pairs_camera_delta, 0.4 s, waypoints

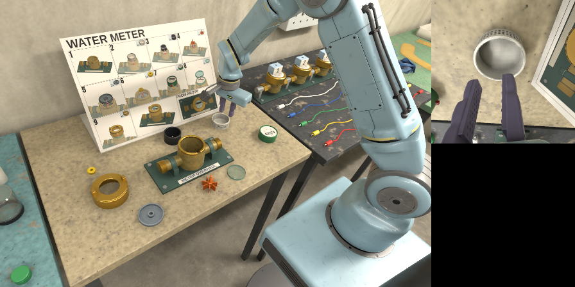R 26 -111 872, -12 71 70, -82 -47 33, 24. Camera 579, 11 -71 -69

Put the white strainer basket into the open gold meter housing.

position x=-18 y=+15 z=+13
